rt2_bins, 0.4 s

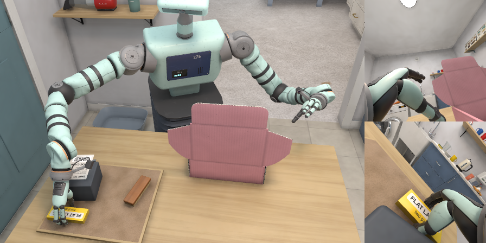R 626 -508 21, 0 0 -100, 94 -34 0, 43, tips 12 12 105, 18 69 106, 3 68 105. L 535 292 165, 39 -84 -37, -62 6 -78, 81, tips 13 10 103, 18 -89 104, 3 -90 105. Base. Camera 1314 -254 843, -78 14 -61, 21 98 -5

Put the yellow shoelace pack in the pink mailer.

0 128 129 137 128 128 128 173 129 135 127 128 126 127 128 126 127 128 128 128 128 128 128 0 128 128 128 128 128 128 128 128 128 128 128 128
